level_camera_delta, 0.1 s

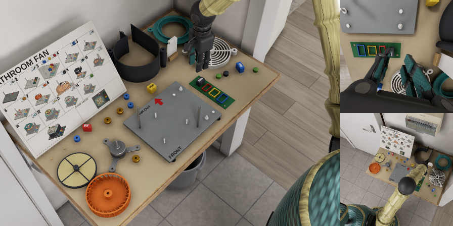R 108 1037 1007, 0 100 0, -51 0 86, 34. Base. Camera 2008, 0 80 60, 100 0 0

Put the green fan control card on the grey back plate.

R508536490501475500499 B500500500
